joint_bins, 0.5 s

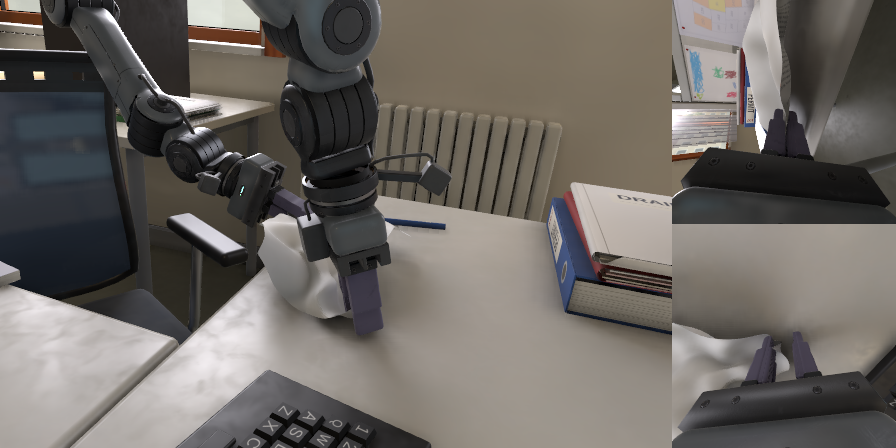R joints 61 8 -110 47 -40 -10 -75, 563 -82 20, 22 11 -97, 43 -90 0, 26. L joints -12 9 -30 73 21 9 103, 452 139 22, 93 -13 -34, -34 5 -94, 6. Torso joints 530. Base. Camera 608 -538 291, -16 92 -36, 98 20 7

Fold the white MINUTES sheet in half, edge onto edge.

128 131 127 120 131 137 121 71 128 128 128 128 128 128 128 0 128 128 128 128
